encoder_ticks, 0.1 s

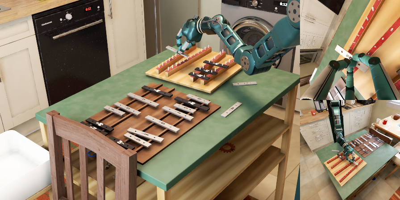R joints 5 37 72 -134 45 -44, 747 50 103, 54 28 -80, -71 -36 -60, 11, tips 0 10 142, 14 8 152, -13 8 151. Torso joints 646. Base. Camera -758 879 802, 80 -36 -48, -43 -90 -5
2100,2474,2869,526,2559,1546,11,0,10,142,14,8,152,-13,8,151,646,0,0,2048

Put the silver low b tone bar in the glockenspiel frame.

2094,2554,2754,401,2564,1638,0,0,10,142,-9,-5,136,10,-6,135,646,0,0,2048
